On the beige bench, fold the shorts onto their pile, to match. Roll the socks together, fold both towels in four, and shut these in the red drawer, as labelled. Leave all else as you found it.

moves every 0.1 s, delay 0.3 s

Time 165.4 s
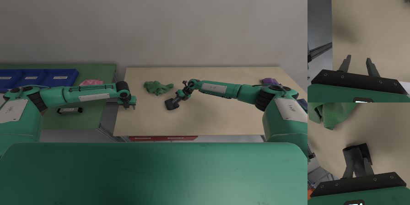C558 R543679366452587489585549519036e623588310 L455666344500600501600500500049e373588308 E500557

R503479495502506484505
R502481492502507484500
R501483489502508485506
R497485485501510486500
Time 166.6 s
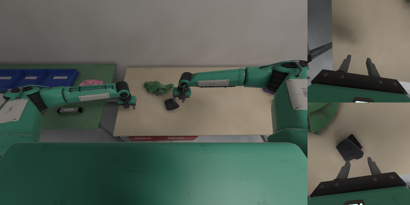C558 R545662357500600500600500491055e620566319 L455666344500600501600500500049e373588309 E500557

R498499498500501501500e496498503
R494499496499503503500
R489499492497507506500
R484499489496511508500e501503499
R478497486495515511500e501502499
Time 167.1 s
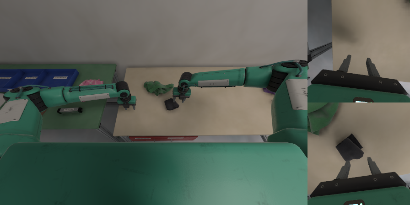C558 R545662357499600500600501490055e619565319 L455666344500600501600500500049e373588309 E500557

R471495484493520514500e503505497
R467492482490524517500e504507496
R464488482487527519500e505508495
R461483483484531520500e506509494
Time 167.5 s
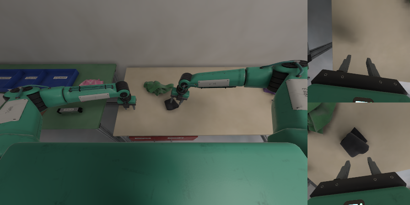C558 R537661353487599496596512474055e620566318 L455666344500600501600500500049e372587308 E500557

R459478484480534521500e506508494
R459473488477537522500e505509494
R461467493473540522500e507510492
R464462498468542523500e508511491
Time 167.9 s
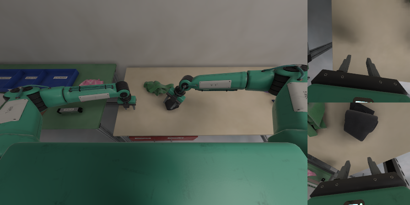C558 R522657346457590489571526435055e622569316 L455666344500600501600500500049e373587309 E500557

R470460505464543524500e509511490
R477460512460544524500
R485461518457544525500
R493465522455543525500
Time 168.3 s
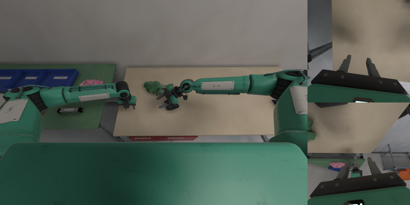C558 R504643343425565493514505401055e625572313 L455666344500600501600500500049e373588309 E500557

R502470526453543525500
R511478529452543526500
R520487528452542527500e509514486
R526495524453540526500
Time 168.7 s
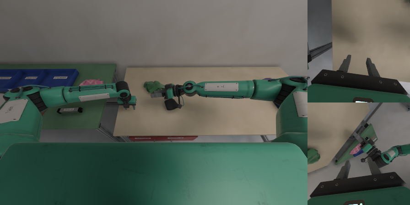C558 R497627350408536518463440429055e629575309 L455666344500600501600500500049e372588309 E500557

R531503521455539525500
R533511515457538524500e507509489
R536517508460538523500e506505491
R537521502462538522500e506504491
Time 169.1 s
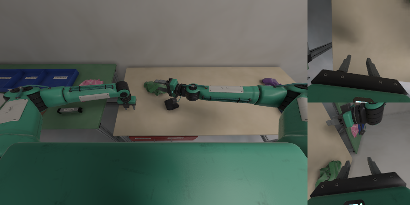C558 R505621363419527553477404515055e633579303 L455666344500600501600500500049e372588309 E500557

R536523495464536519500e505505491
R534524489468534516500e505504492
R532524484471532514500e504503493
R529522481474530512500e504502494
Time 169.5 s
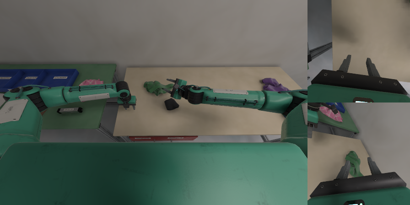C558 R521628368444542572535434566055e637582298 L455666344500600501600500500049e372588309 E500557

R525519479478526509500e503502495
R522516479481523507500e503502495
R518513480484520505500e502502496
R515510483488517503500e501501498
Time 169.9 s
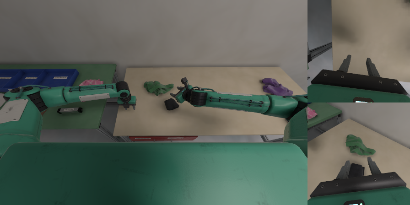C558 R535638361468565569578477558055e639584294 L455666344500600501600500500049e372588309 E500557

R511507486491513502500
R507505489493508502500
R504503493496505501500
hold
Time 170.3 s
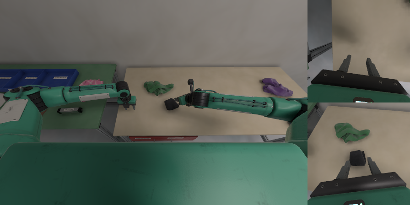C558 R544645353482578559594496534055e641584292 L455666344500600501600500500049e372588309 E500557

hold
hold
R498507500503499501506
R495516500506498502517
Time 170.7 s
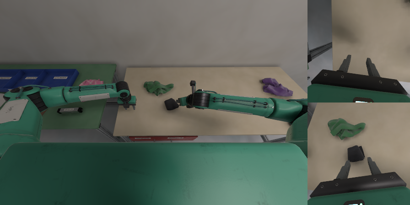C558 R546647350485582555597500526055e641585291 L455666344500600501600500500049e372588309 E500557

R493524500508498502500
R492529501510497503511
R491532500511497503500e494523492
R491532500511497503511e493524492
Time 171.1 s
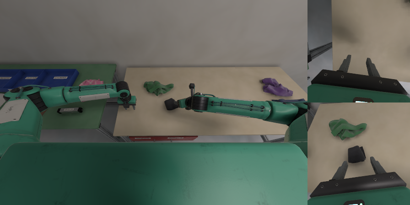C558 R545652351483578560596500527072e641587290 L455666344500600501600500500049e372588309 E500557

R491531500511497504500e492526489
R492531499511497504505e492527487
R493524499509498503500e492522491
R496516499506498502500
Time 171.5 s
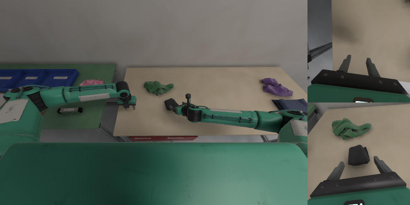C558 R541666352476567570595500532094e638598286 L455666344500600501600500500049e373588309 E500557

R498508499503499501500
hold
hold
hold
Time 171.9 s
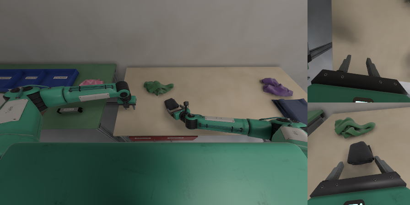C558 R539675352471558576594500535099e635607282 L455666344500600501600500500049e372588309 E500557

hold
R500496499497500498496
R500493498493500497489
R501491499488500496500
R502490499485500495492
R501490499484500494500
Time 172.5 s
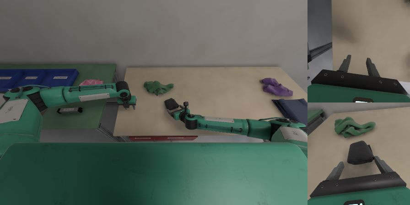C558 R538675352472559576594500535095e635607282 L455666344500600501600500500049e372588309 E500557

R501492499484500494493
R501493500484500494500e492480525
R502495501484500494492e491480525
R501496502484500494500
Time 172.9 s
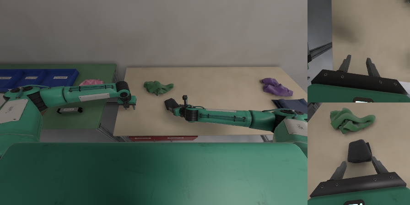C558 R539671351477575562594500535080e635599290 L455666344500600501600500500049e372588309 E500557

R501497502484500494493
R502497502484500494500
R501498503484500494493
R501499505484500494500
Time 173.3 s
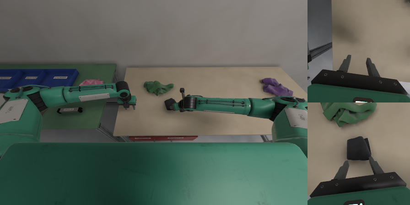C558 R540669352485590542594500534065e632591300 L455666344500600501600500500049e373587309 E500557

R501499506485500494493
R501499506486500494500
R500500509487500495500
R496503522492499497500e475499519
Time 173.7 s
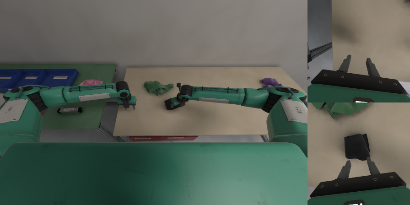C558 R540669354493598519594500535051e626587308 L455666344500600501600500500049e372587309 E500557

R491509533497498499500e472501519
R492516526500498500500e477508512
R496522513501498500497
R500523503
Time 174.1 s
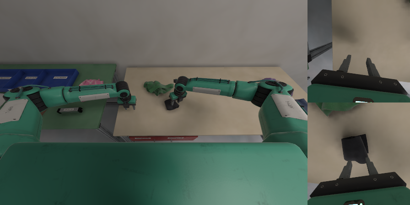C558 R540670360500600501594500535044e617586316 L455666344500600501600500500049e372587309 E500557

R500519499
R500511499
hold
hold
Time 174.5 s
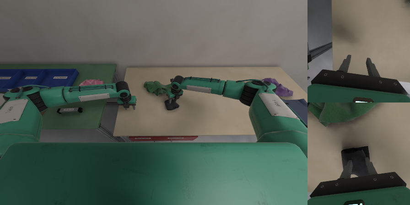C558 R538679368500600500593500538041e610590318 L455666344500600501600500500049e373587308 E500557

hold
hold
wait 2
R501500499500500500494
hold
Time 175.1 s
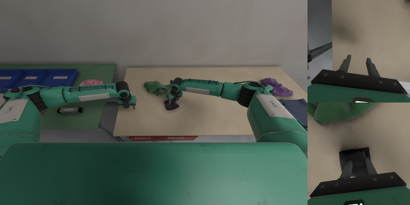C558 R538682368500600501593500538041e609592318 L455666344500600501600500500049e373588309 E500557

hold
R500499499
R500499499500500500493
hold
hold
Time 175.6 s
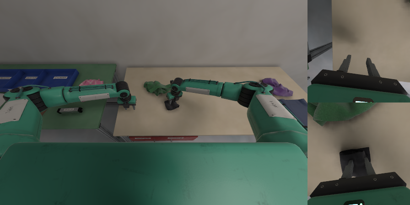C558 R538682368500600500593500538035e609592318 L455666344500600501600500500049e373588309 E500557

R500500499500500500493
hold
hold
hold
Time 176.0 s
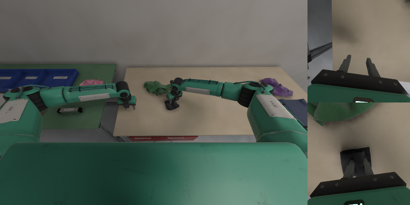C558 R538682368500600500593500538021e609592318 L455666344500600501600500500049e373588309 E500557

R501499499500500500492
hold
hold
R500500499
hold
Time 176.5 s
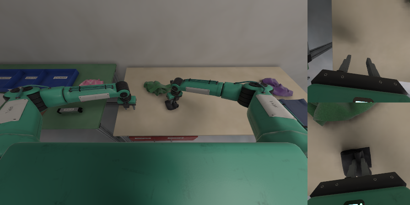C558 R538682368500600500593500538014e609592318 L455666344500600501600500500049e373588309 E500557

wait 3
R500500499500500500493
R500500499500500500493
R501500499500500500495
R501500499500500500495
R500499499500500500495
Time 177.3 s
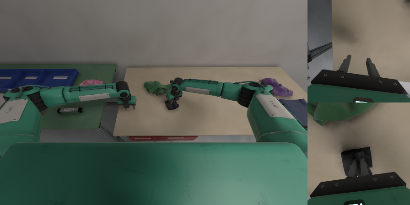C558 R538682368500600500593500538011e609592318 L455666344500600501600500500049e373588309 E500557

R500499499
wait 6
R498494498501500499500
R495487497501501498500
R491481495501502498500
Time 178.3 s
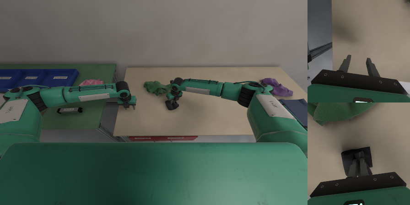C558 R538682368500600500593500538010e609592318 L455666344500600501600500500049e373588309 E500557

R488478494501501498500
R487480493501501498500e492491508
R486484493501502498500
R485491492500502498500
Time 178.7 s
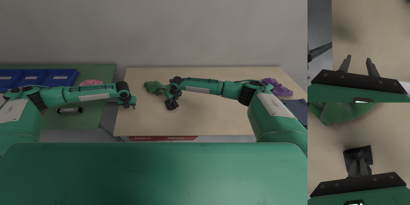C558 R536678367502600501593498537010e609590319 L455666344500600501600500500049e373588308 E500557

R484496492500503498500
R482499491501503497500
R480500490501503497500
R479501489501504497500
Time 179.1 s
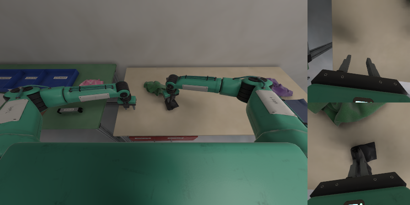C558 R529671364505600502594494534010e606587322 L455666344500600501600500500049e373588309 E500557

R479503489501504497500
R480504489501504497500
R480504490501504497500e477504507
R481505491501505497500
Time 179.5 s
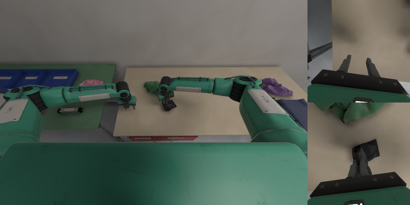C558 R522671361509600503595491530010e598589325 L455666344500600501600500500049e373588308 E500557

R482506491501505497500
R484509491501505497500
R484511492501506498500
R484514492501506498500
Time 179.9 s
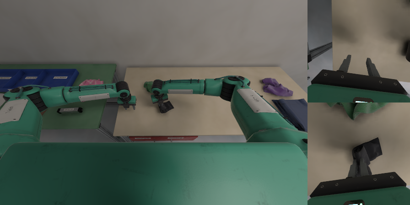C558 R512673356515599504596485523010e589591327 L455666344500600501600500500049e373587308 E500557

R486515493501505497500
R489512494500504498500
R493508496500503499500
R497504497
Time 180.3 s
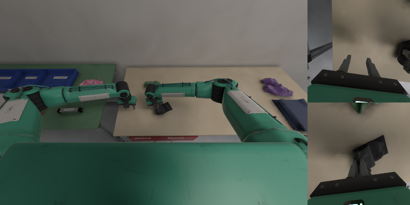C558 R504678353519598503597481514010e580596328 L455666344500600501600500500049e373587309 E500557

R500501498501501500500
hold
hold
hold
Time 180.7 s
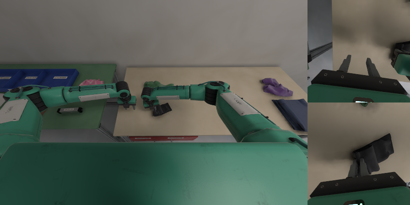C558 R501683351521598502597479511010e574599327 L455666344500600501600500500049e373587308 E500557

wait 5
R500498499499500502523
R499497499498500504500
R500497499
R500498499500500502500
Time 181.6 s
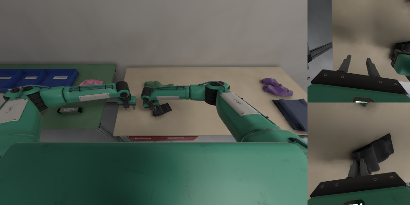C558 R501683351521598503597479510015e574599327 L455666344500600501600500500049e373587309 E500557

hold
hold
hold
R500491499500500501503
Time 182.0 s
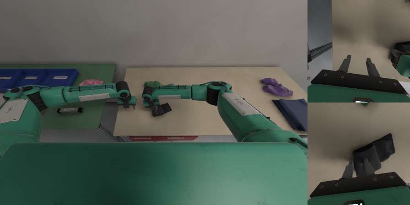C558 R500682351517599501598483511033e576599327 L455666344500600501600500500049e373587308 E500557

R498483499500499503507e506490503
R498478499500498505500
R499477499500497506500 L500499498
R502483500499496506500 L497499498
R506490501499494505500 L493498498
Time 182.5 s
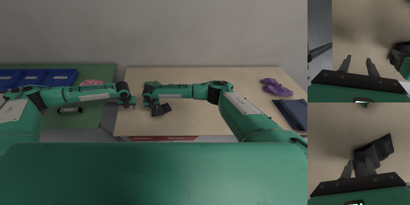C558 R500678351515599501598485511040e578598327 L455666344500600501600500500049e373588308 E500557

R510495501499493503500 L486496497
R515496502499494503500 L478495495
R521496503499494503500 L469495495499500500500
R525497504500493503500 L467495494
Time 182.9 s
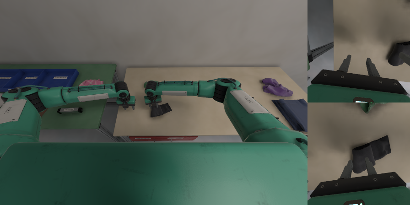C558 R500672351506600501598494518040e584595327 L453666344500600501600500500049e371587307 E500557

R522498504500495503500 L472495495
R516499502499497502500e514495497 L479496496
R508500500 L490497498
R503499500 L497498499
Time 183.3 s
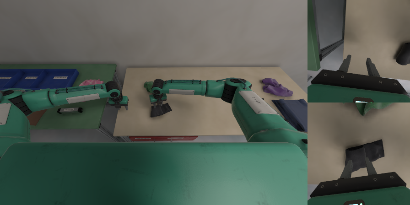C558 R509670353502600501596498528040e594593325 L441664342501600500600499500049e363584299 E500557

R501499500
hold
hold
hold
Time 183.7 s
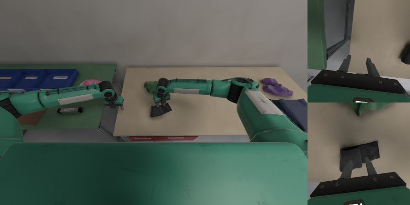C558 R513670354500600500595500531040e598591324 L435663341501600500600499500049e359582296 E500557

R501499499
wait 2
R500506494
R499513489501499501497
R498521490
R499527493500500500500
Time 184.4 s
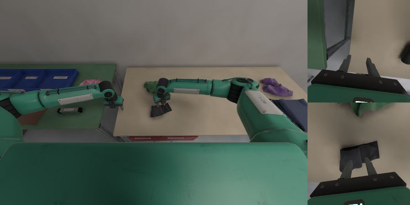C558 R513670354500600500595500530040e598591324 L435663341500600500600500500049e359582296 E500557

R500524496 L501499499
R500517498
R501507500
R501502499
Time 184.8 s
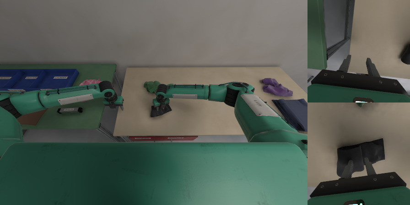C558 R512680351500600500595500531037e596596323 L435663341500600500600500500049e359582296 E500557

hold
hold
hold
R501500499500500500493
L501499499
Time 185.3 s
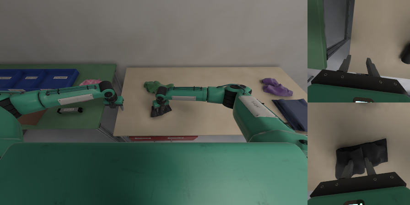C558 R512684351500600500595500531037e595599322 L435663341500600500600500500049e359582296 E500557

hold
hold
R501500499500500500492
hold
hold
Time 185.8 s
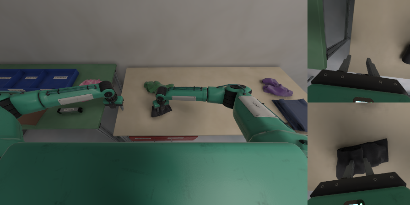C558 R512684351500600500595500531030e596599322 L435663341500600500600500500049e359582296 E500557

hold
R501500499500500500492
hold
hold
hold
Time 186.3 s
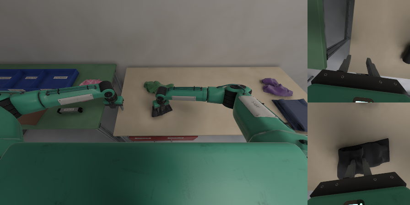C558 R512684351500600500595500531014e596599322 L435663341500600500600500500049e359582296 E500557

hold
hold
R501500500501500500493
R501500500501500500493
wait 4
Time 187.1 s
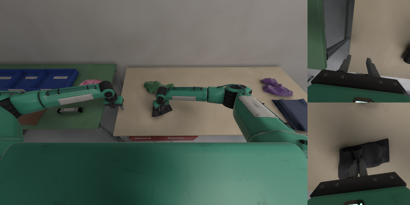C558 R512684351500600501595500531007e596599322 L435663341500600500600500500049e359582296 E500557

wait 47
R498493498500501499500
R496486498500503498500
R492481497500504498500e492491508
R489479497500505498500
R487481497501506497500
R485485497501508496500
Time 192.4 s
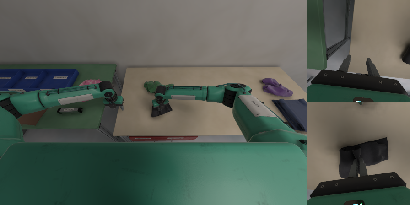C558 R511680350501600500596498528007e595598322 L435663341500600500600500500049e359582296 E500557

R482489498500511496500
R479491499500514496500
R477494498500515496500
R476495498500515496500
